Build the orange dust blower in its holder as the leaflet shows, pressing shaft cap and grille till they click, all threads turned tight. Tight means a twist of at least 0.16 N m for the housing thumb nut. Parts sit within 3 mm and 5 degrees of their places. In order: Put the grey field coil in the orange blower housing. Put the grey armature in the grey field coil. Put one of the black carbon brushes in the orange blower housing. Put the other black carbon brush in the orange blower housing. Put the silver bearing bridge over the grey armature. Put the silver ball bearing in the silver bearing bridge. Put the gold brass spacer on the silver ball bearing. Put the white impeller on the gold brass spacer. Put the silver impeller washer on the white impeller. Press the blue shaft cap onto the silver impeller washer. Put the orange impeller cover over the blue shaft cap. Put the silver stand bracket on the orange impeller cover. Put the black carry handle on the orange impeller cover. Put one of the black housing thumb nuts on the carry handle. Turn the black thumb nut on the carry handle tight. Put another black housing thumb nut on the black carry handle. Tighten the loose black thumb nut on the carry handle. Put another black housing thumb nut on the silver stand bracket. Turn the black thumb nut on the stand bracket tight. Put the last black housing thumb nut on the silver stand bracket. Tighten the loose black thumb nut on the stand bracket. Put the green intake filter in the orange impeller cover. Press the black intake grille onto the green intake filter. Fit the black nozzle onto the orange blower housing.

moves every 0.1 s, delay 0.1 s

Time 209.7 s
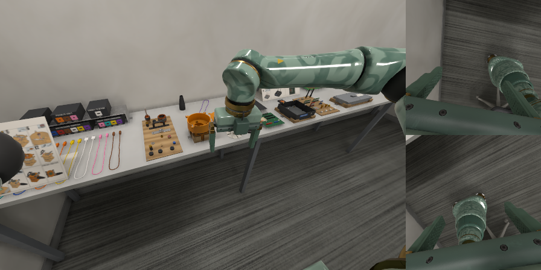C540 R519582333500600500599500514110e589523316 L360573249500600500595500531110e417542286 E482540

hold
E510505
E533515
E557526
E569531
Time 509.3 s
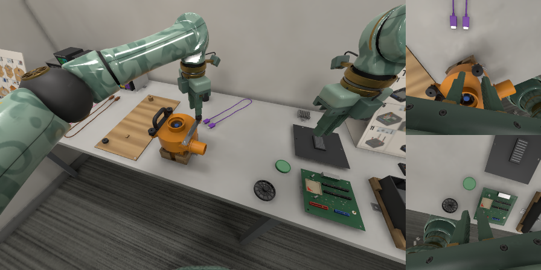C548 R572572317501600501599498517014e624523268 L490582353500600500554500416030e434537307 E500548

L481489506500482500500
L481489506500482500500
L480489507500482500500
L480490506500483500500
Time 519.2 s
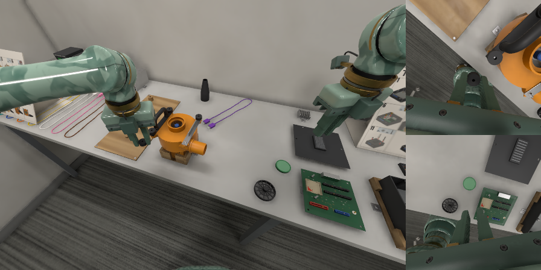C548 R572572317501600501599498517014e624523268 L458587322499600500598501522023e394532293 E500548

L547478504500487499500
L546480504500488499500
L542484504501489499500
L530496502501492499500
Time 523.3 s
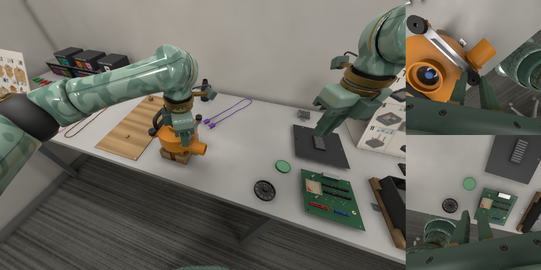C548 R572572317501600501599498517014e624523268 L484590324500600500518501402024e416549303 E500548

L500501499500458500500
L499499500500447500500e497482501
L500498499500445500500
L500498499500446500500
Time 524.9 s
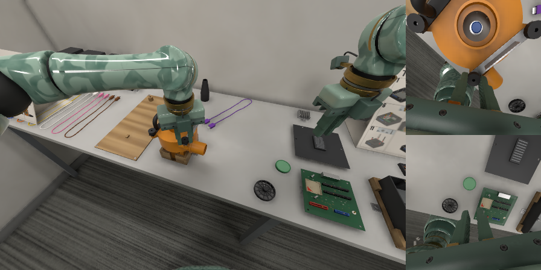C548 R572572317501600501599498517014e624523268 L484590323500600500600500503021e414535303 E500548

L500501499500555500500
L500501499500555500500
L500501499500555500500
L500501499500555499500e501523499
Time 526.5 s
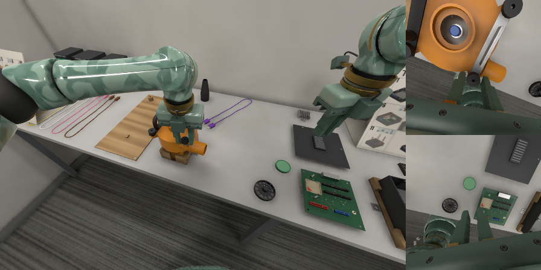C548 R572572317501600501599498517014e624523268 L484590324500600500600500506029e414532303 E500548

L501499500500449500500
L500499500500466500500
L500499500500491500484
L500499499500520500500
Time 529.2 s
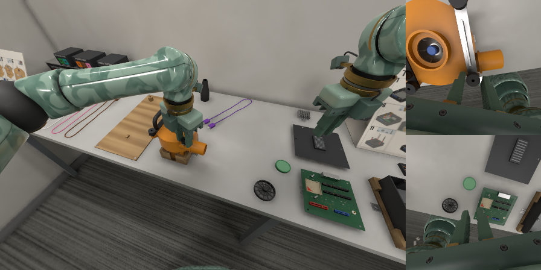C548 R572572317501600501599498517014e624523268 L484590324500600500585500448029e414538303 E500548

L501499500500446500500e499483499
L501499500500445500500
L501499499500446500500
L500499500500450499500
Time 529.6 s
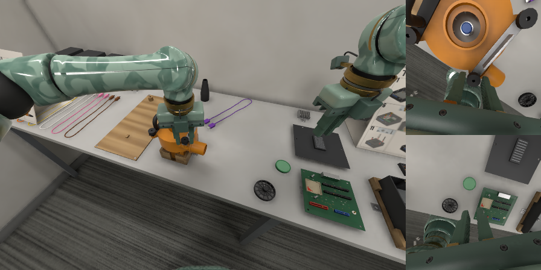C548 R572572317501600501599498517014e624523268 L484590323499600500597501526029e415530303 E500548

L500499500500468499500
L500499500500490500485
L500500499500520500500e498510501
L500500499500543500500
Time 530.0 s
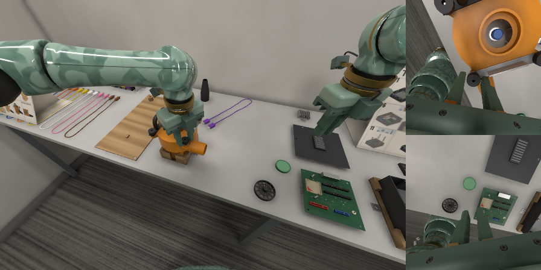C548 R572572317501600501599498517014e624523268 L484590324500600500582500557022e415528303 E500548

L499500499500554500500
L499500499500557500500e497522501
L499500499500556500500
L499500499500555500500
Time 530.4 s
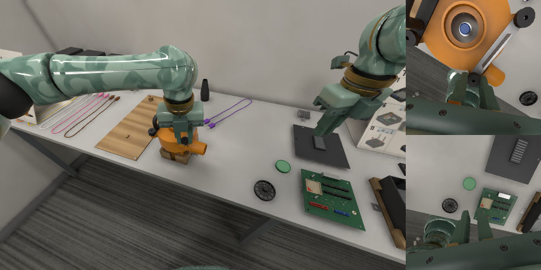C548 R572572317501600501599498517014e624523267 L484590324500600500598500482022e414537303 E500548

L500501499500555500500
L500501498500555500500e501522500
L500501498500556500500
L500501498499552500500
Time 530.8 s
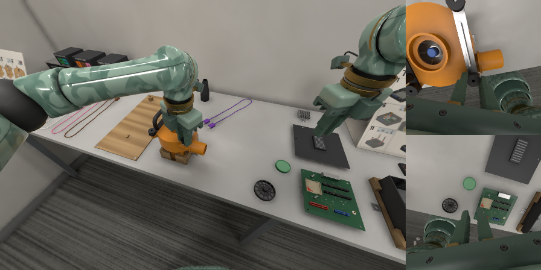C548 R572572317501600501599498517014e624523267 L484590324500600501554501416022e414545303 E500548

L500501498499534500500
L500501498500510500510
L500501498500480500508e499498500
L500500499500456500500
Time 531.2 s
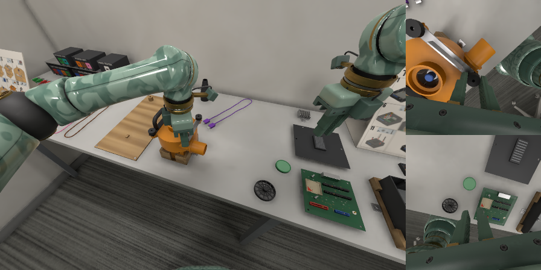C548 R572572317501600501599498517014e624523267 L484590324500600501521501402031e415547303 E500548

L500499499500446500500
L500498499500445500500
L500499499500445499500e498483499
L500499500500445499500
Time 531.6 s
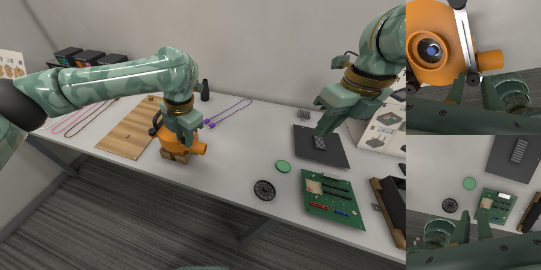C548 R572572317501600501599498517014e624523267 L484590323500600500584501446030e414538303 E500548

L501499500500445500500
L501499500500445500500
L501499500500446499500e501484499
L500499500500449499500
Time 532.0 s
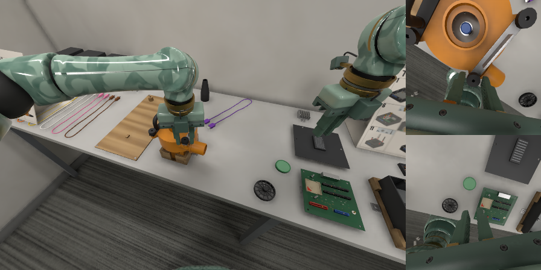C548 R572572318501600501599498517014e624523268 L484591324500600500597500525030e414530303 E500548

L500499499500467500500
L500499499500490500484
L500499499500520500500
L499500500500543500500
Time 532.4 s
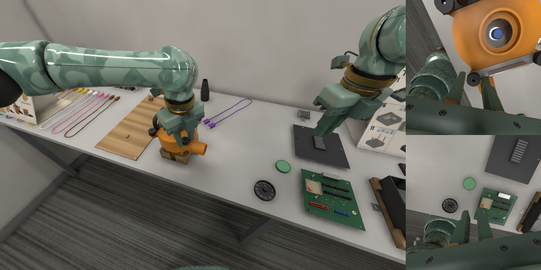C548 R572572317501600501599498517014e624523268 L484590323500600500582500557023e415528303 E500548

L499500500500554500500e498522502
L499500500500555500500
L499500499500556500500
L499500499500556500500
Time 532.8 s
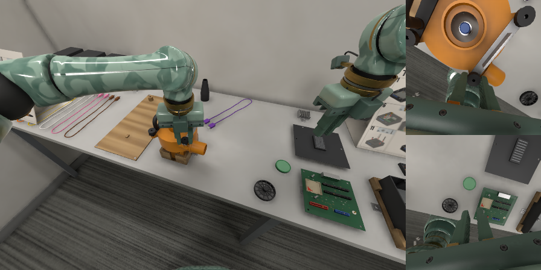C548 R572572317501600501599498517014e624523267 L484590323500600500598500483023e414537303 E500548

L500500499500555500500e501521500
L500501499500555500500
L500501499500555500500
L500501499500551500500e503520500
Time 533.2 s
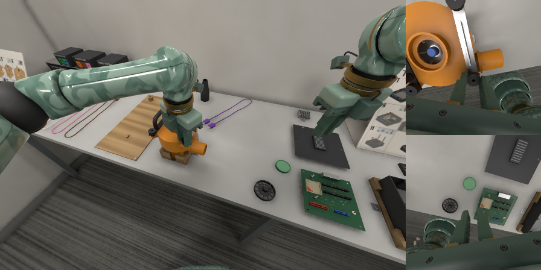C548 R572572317501600501599498517014e624523268 L484590324500600500553500415023e414545303 E500548

L501501499500533500500
L501501498500510500510
L501501498500480500506
L501500498500457500500
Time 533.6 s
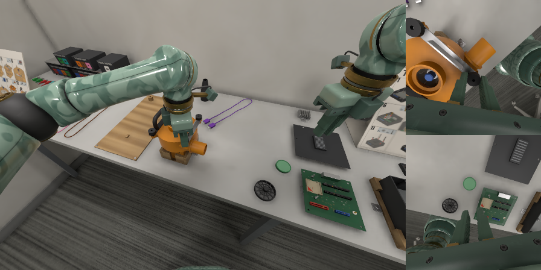C548 R572572317501600501599498517014e624523267 L484590324500600500522500402023e415546303 E500548

L501500498500446500500e497483500
L501500499500444500500
L501500499500444500500
L500499500500445500500
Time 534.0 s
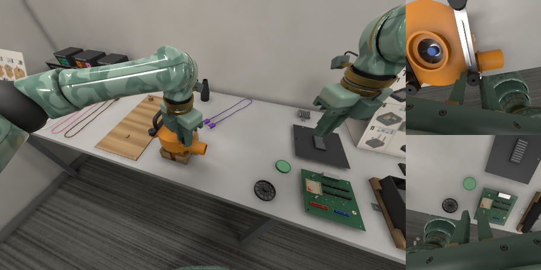C548 R572572317501600501599498517014e624523268 L484590324500600500584500446029e414538304 E500548

L500499500500445500500e500482499
L500499500500445500500
L501499499500444500500
L501499500500449500500
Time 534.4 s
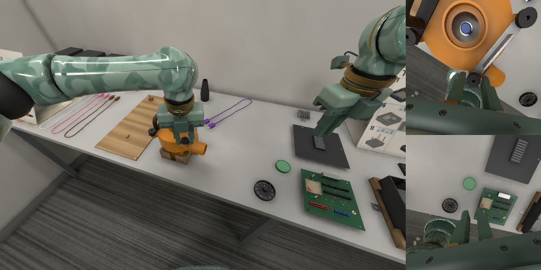C548 R572572317501600501599498517014e624523268 L484591324499600500597501526029e415530303 E500548

L500499500500467499500
L500499500500490499485
L499499499500520500500e498511501
L499500499501544500500
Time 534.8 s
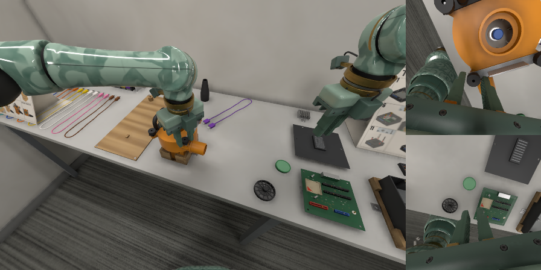C548 R572572317501600501599498517014e624523268 L484591324500600500582500557023e415529303 E500548

L499500499500554500500
L499500499500555500500
L499500499500555500500
L499500499500555500500e500522501
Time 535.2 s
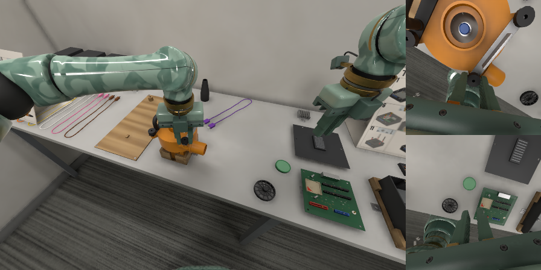C548 R572572317501600501599498517014e624523268 L484590324500600500598500482023e414536303 E500548

L500500499500555500500
L500500499500555500500
L500501498500555500500
L500501498500552500500e502521499
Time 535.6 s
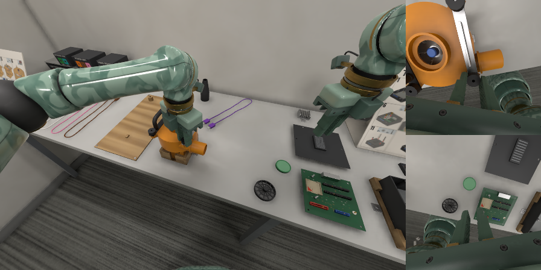C548 R572572317501600501599498517014e624523267 L484590324500600500554500416023e415544303 E500548

L500501498500532500500
hold
L500501498500502500500
hold
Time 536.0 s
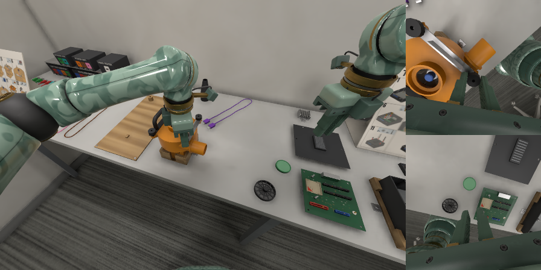C548 R572572317501600501599498517014e624523267 L484590324500600501517501402023e415548303 E500548

hold
L500499499500500500500
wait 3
L500500498500476500510
L500500498500454500506
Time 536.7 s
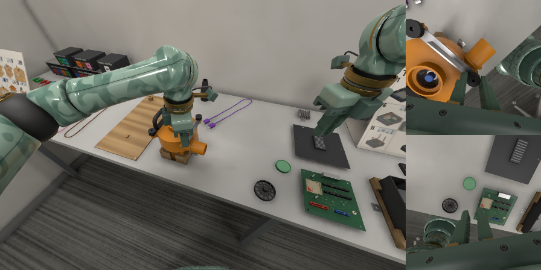C548 R572572317501600501599498517014e624523267 L484590324500600500521500402023e415546303 E500548

L500500498500445500500e497483500
L500499499500444500500
L500499500500446500500
L500499500500446500500
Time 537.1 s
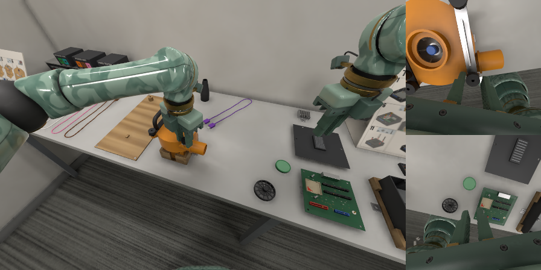C548 R572572317501600501599498517014e624523268 L484591323500600500585500448029e414538303 E500548

L501499500500446499500e499484499
L501499500500446499500
L500499499500445500500
L500499499500449500500
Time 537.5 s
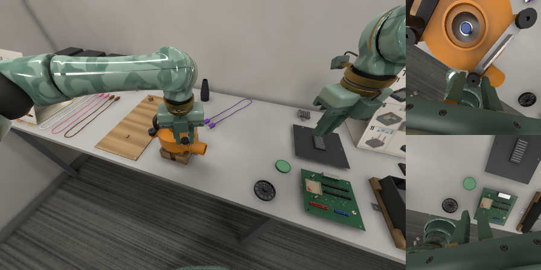C548 R572572317501600501599498517014e624523267 L484591324500600500597500526029e415530303 E500548

L501499500500468500500
L500499500500491500485
L500500499500520500500
L499500499500543500500e497520502
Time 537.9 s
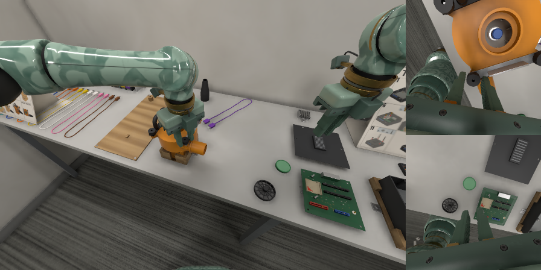C548 R572572317501600501599498517014e624523268 L484590323500600500582500557021e415528303 E500548

L499500499500554500500
L499500499500556500500
L499500499500556500500
L499501499500556500500
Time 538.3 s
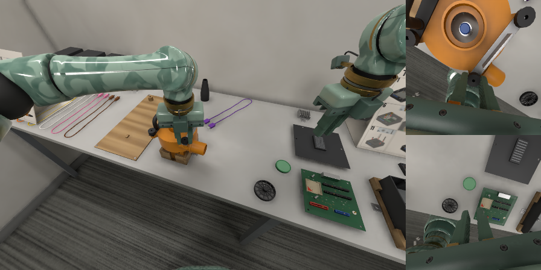C548 R572572317501600501599498517014e624523267 L484590323500600500598500483021e414536303 E500548

L500501499500555500500e500522500
L500501499500555500500
L500501499500556500500
L500501498500552500500e504520500
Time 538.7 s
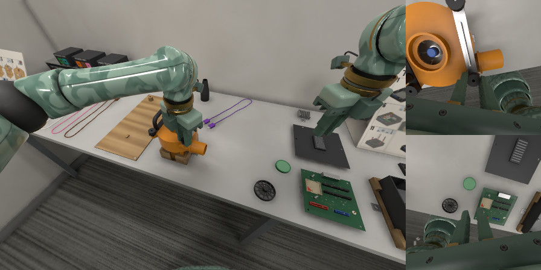C548 R572572317501600501599498517014e624523267 L484590324500600501554500416021e414544303 E500548

L500501498500534500500
L500501498499510500510
L500501498500480500508
L500500499500457500500
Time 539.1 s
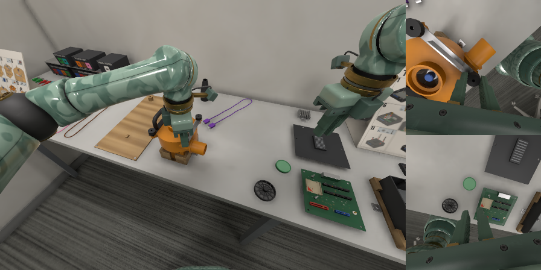C548 R572572317501600501599498517014e624523267 L484590324500600500522500402030e415547303 E500548

L500499500500446500500e497483500
L500499499500445500500
L501499499500446500500
L501499500500445500500
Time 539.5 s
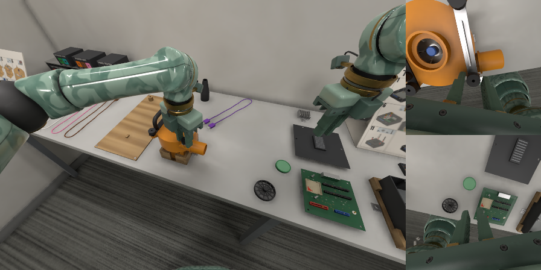C548 R572572317501600501599498517014e624523268 L484591323500600500584500446029e414538303 E500548

L501499500500444500500e500483499
L500499500500444500500
L500499499500446499500
L500499500500449499500
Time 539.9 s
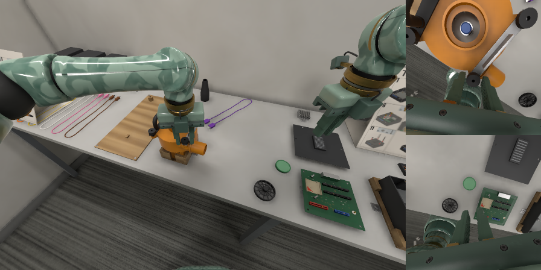C548 R572572317501600501599498517014e624523268 L484591324499600500597501525029e414530303 E500548

L500499500500467500500
L500499499500491500484
L500499499500520500500
L499499499500543500500
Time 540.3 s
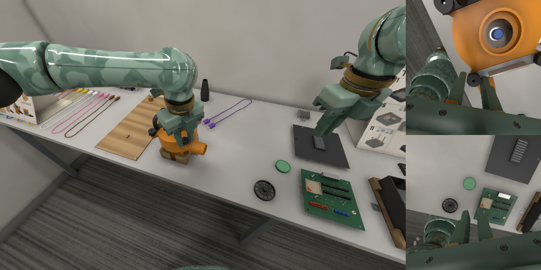C548 R572572317501600501599498517014e624523268 L484591323500600500583500556023e415528303 E500548

L499499499500553500500e497522502
L499500499500555500500
L499500499500556500500
L500500499500556500500
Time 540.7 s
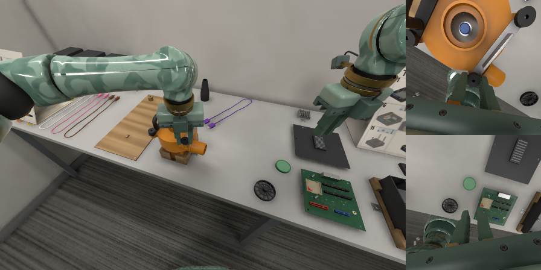C548 R572572317501600501599498517014e624523267 L484590323500600500599500483023e414536303 E500548

L500500499500556500500
L500500499500555500500e501522500
L500500499500555500500
L500500498499551500500
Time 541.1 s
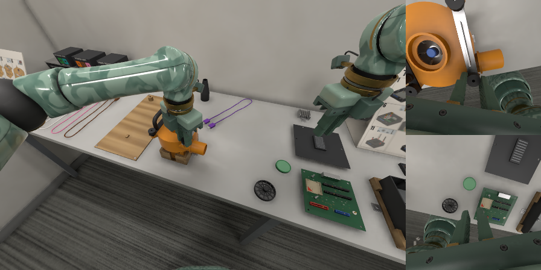C548 R572572317501600501599498517014e624523267 L484590324500600501554501416023e414545303 E500548

L500500498499534500500
L500500498500510500510
L500500498500480500506e499497500
L500500499500457500500
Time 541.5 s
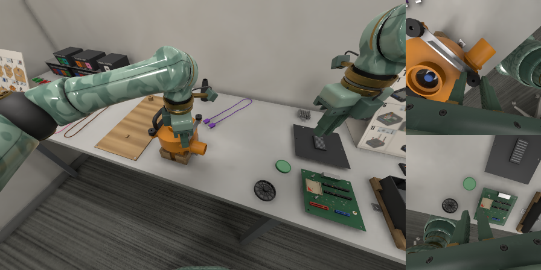C548 R572572317501600501599498517014e624523267 L484590324500600501522501402031e415547303 E500548

L500500500499447500500
L500499500500445499500
L501498499500444500500e498482499
L501499499500445500500
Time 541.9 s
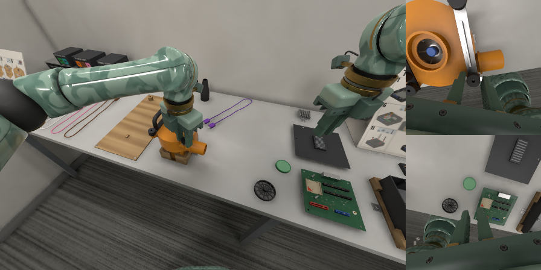C548 R572572317501600501599498517014e624523267 L484591324500600501584500446029e414538303 E500548

L501499499500446500500
L500499500500445500500
L500499500500445499500
L500499500500449499500e502485499
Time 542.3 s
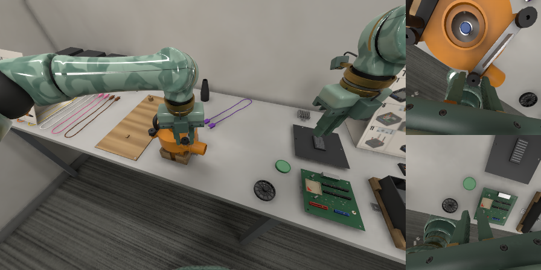C548 R572572317501600501599498517014e624523268 L484591324499600500597501526029e415530303 E500548

L500499500500467500500
L500499500500491500485
L500499499500520500500
L499500498500543500500
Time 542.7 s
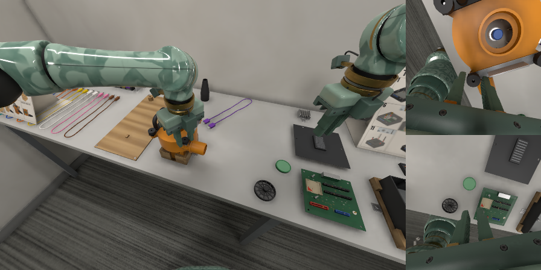C548 R572572317501600501599498517014e624523267 L484590323500600500583500556029e415528303 E500548

L499500499500553500500
L500500500500555500500e498522501
L499500500500555500500
L499500499500555500500
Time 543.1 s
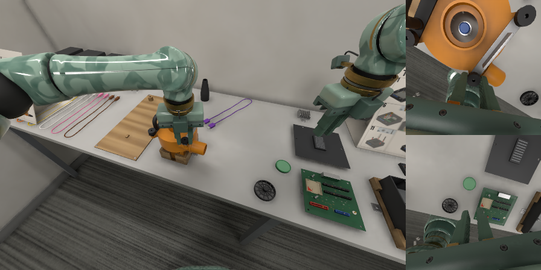C548 R572572317501600501599498517014e624523267 L484591323500600500598500482023e414537303 E500548

L500500499500555500500
L500500499500555500500e501521500
L500500499500555500500
L501501499500551500500
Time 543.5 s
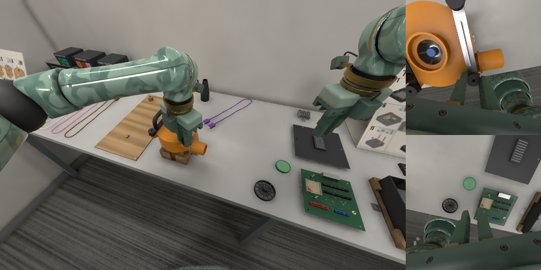C548 R572572317501600501599498517014e624523267 L484591324500600500553500415023e414545303 E500548

L501501499500532499500
hold
hold
hold
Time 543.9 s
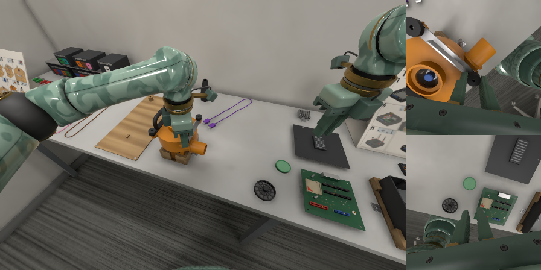C548 R572572317501600501599498517014e624523268 L484591324500600500517500402023e415548303 E500548

L500499499500500500500
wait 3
L501500499500477500510
L501500498500454500507
L501500498500445500500e498482500
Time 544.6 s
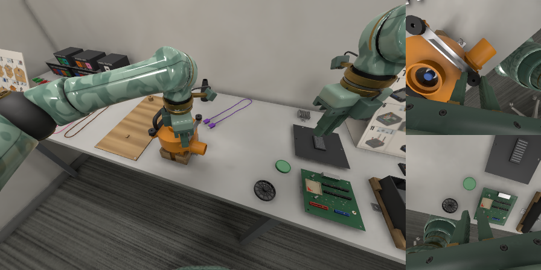C548 R572572317501600501599498517014e624523268 L484591324500600500539500408032e414544303 E500548

L500499499500446500500
L500499500500446500500
L500499500500445500500
L501499500500445500500e499483499
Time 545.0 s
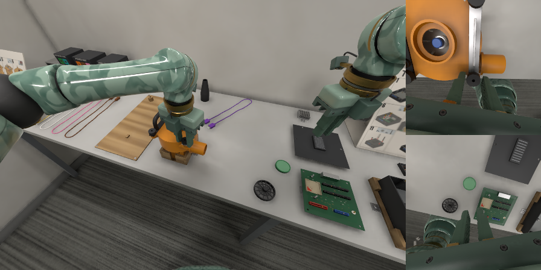C548 R572572318501600501599498517014e624523268 L484591324500600500594500465030e414535303 E500548

L501499500500445500500
L500499500500445500500
L500498500500449499500
L500499499500466499500
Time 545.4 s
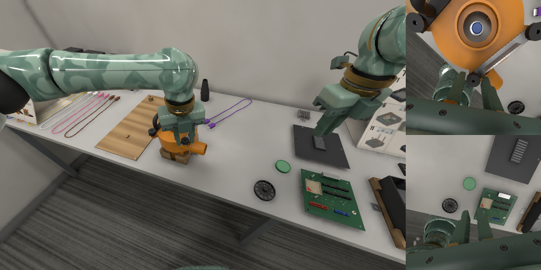C548 R572572317501600501599498517014e624523268 L484591324499600500590501544030e415527303 E500548

L500499499500491500484
L500500499500521500500
L499500499500543500500e497519502
L499500499500554500500
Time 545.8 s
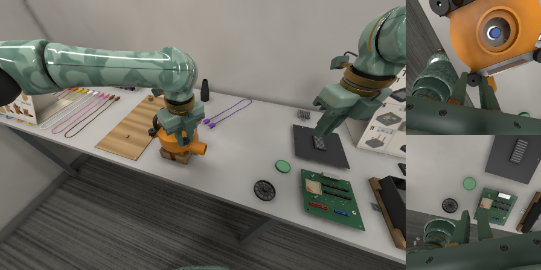C548 R572572317501600501599498517014e624523268 L484591323500600500590500543022e414530303 E500548

L499500499500556500500
L499500499500556500500
L499500499500556500500
L500500499500555500500e500522500
